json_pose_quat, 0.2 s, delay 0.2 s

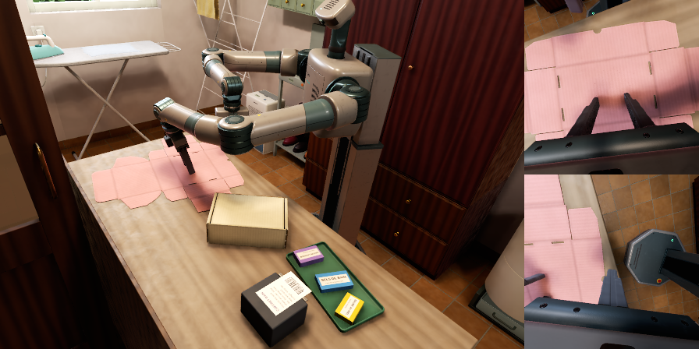R 447 -25 55, 0 0 -100, -100 -3 0, 0. L 631 62 18, -25 -6 -97, -24 97 0, 60. Base. Camera 636 1254 767, -21 -81 -55, -98 21 6
{"right": {"position": [0.447, -0.025, 0.055], "rotation": [0.002, 0.717, -0.697, 0.001], "gripper": 0.000}, "left": {"position": [0.631, 0.062, 0.018], "rotation": [0.130, 0.119, -0.984, 0.015], "gripper": 0.060}, "base": [0.000, 0.000, 0.000]}

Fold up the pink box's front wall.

{"right": {"position": [0.448, -0.023, 0.027], "rotation": [0.002, 0.786, -0.618, 0.001]}, "left": {"position": [0.631, 0.062, 0.012], "rotation": [0.131, 0.119, -0.984, 0.014]}}
